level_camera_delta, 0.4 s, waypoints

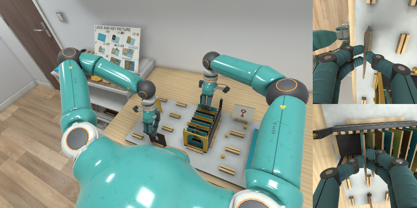R 141 653 595, -5 99 -9, -47 -11 -87, 0, tips 0 -7 144, 12 7 146, -12 7 146. L -119 669 490, -4 99 -10, 47 11 87, 0, tips 0 8 143, 12 -8 145, -12 -8 145. Base. Camera 798, -11 71 70, 99 16 0

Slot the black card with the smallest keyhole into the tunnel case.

R500500500500500500504t500497500i500503500m500503500 L500499500t500475485i500520491m500521490 B500500500
